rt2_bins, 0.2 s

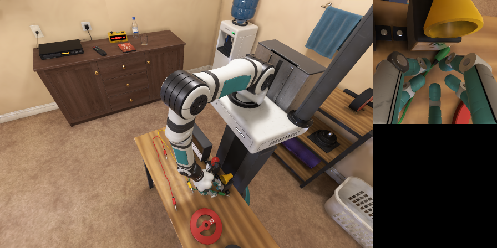R 224 167 47, -53 29 -80, 68 71 -19, 30, tips 0 -23 146, 22 -7 146, 14 19 146, -13 18 146, -22 -7 146. Base. Camera 555 425 931, -32 -60 -73, -91 41 6

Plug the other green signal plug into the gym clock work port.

0 126 126 123 128 128 128 207 128 128 128 128 128 128 128 128 128 128 128 128 128 128 128 128 128 128
